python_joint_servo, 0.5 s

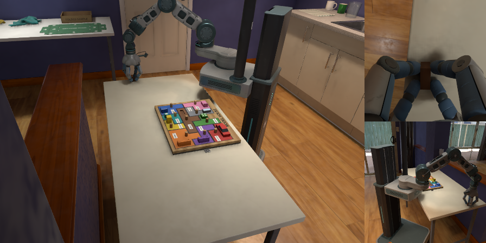R joints 5 -35 49 89 0 42 -71, 608 205 27, 0 0 -100, -19 98 0, 26, tips 0 -22 158, 24 0 158, 0 23 158, -24 0 158. Torso joints 578. Base. Camera -414 1393 729, 40 -73 -56, -87 -50 3
arm.servo_j([0.089, -0.613, 0.853, 1.548, 0.005, 0.739, -1.243])
arm.gripper.move(0.026)
arm.move_thumb(0.000, -0.022, 0.158)
arm.move_index(0.024, 0.000, 0.158)
arm.move_middle(0.000, 0.023, 0.158)
arm.move_ring(-0.024, 0.000, 0.158)
torso.move(0.578)
base.move(0.000, 0.000, 0.000)

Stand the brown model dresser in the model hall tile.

arm.servo_j([0.090, -0.614, 0.839, 1.551, 0.005, 0.749, -1.242])
arm.gripper.move(0.008)
arm.move_thumb(0.000, -0.012, 0.153)
arm.move_index(0.007, 0.000, 0.150)
arm.move_middle(0.000, 0.007, 0.150)
arm.move_ring(-0.008, 0.000, 0.150)
